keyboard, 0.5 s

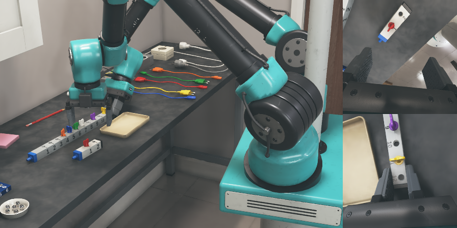R -224 691 1625, -33 78 -53, -84 1 54, 25. L -242 592 1330, -1 100 0, 100 1 -4, 94. Camera 714, -1 40 92, 100 3 0

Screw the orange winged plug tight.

R> z17
